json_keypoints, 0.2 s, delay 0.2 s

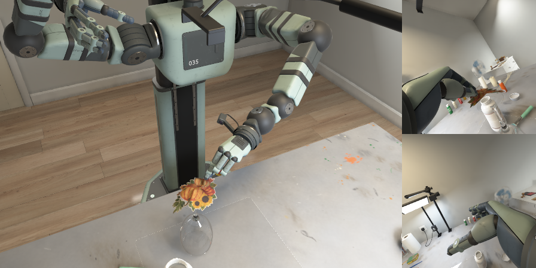R 466 -326 572, 63 69 -36, 76 -65 8, 81, tips 13 -10 103, 18 89 104, 3 90 105, -11 90 102. L 557 -192 235, 17 -74 -65, -57 46 -68, 0, tips 11 -36 106, 14 -44 106, 5 -37 59, -8 -34 52. Camera 1045 -434 804, -70 32 -63, 42 91 -1
{"right": {"points": [390.1, -409.1, 614.1, 427.8, -293.7, 567.4, 503.8, -359.0, 575.7], "thumb": [12.5, -10.3, 103.3], "index": [17.8, 89.0, 104.3], "middle": [3.3, 89.6, 105.3], "ring": [-10.6, 89.9, 102.2]}, "left": {"points": [535.9, -103.2, 313.3, 551.2, -187.4, 228.6, 562.5, -196.7, 242.3], "thumb": [11.4, -35.8, 105.5], "index": [13.7, -44.4, 105.8], "middle": [5.1, -37.0, 59.3], "ring": [-8.4, -33.8, 52.4]}}

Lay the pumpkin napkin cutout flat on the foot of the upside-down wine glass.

{"right": {"points": [390.0, -409.0, 614.2, 427.7, -293.7, 567.4, 503.8, -359.0, 575.8]}, "left": {"points": [531.4, -74.2, 267.7, 548.7, -174.0, 202.6, 559.7, -180.2, 218.1], "thumb": [12.5, -42.7, 103.9], "index": [14.7, -37.1, 104.0], "middle": [5.1, -37.0, 59.1], "ring": [-8.4, -33.8, 52.3]}}
